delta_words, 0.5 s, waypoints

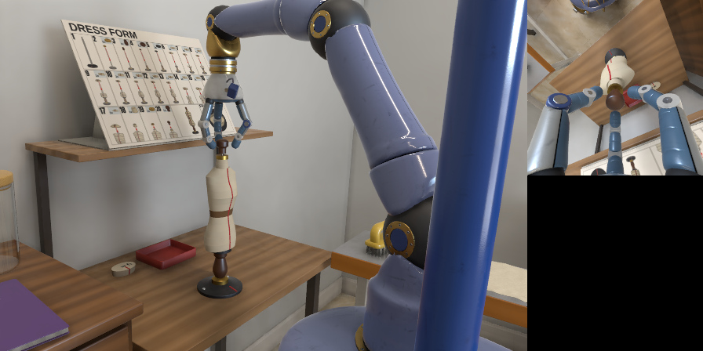R -88 135 963, 1 100 1, -98 0 20, 42, tips 0 -29 147, 25 15 147, -25 15 147. Base. Camera 492, 1 21 98, 100 -4 0

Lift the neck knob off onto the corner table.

R cw 65 tipleft 1 open 1t500501499i499500499m500500500 B500500500
